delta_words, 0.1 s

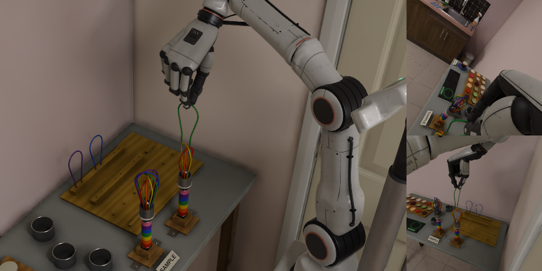R 25 965 1332, -4 100 -5, -62 -6 -78, 0, tips 21 56 176, 23 77 178, 9 63 94, -14 59 84, -31 57 76. Base. Camera 1395, 4 63 78, 100 -6 0

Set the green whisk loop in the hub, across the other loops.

R down 1 tipaway 1t501504499i500497499m500500500r500500500l501500500 B500500500
